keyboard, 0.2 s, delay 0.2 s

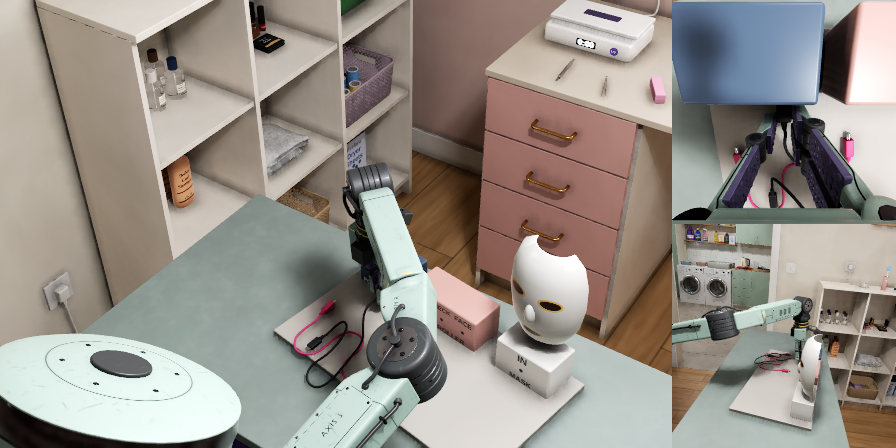R 30 1208 1304, 6 100 7, 69 1 -72, 16. Base. Camera 2091, -3 63 78, 100 4 0

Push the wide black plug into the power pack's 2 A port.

> z14
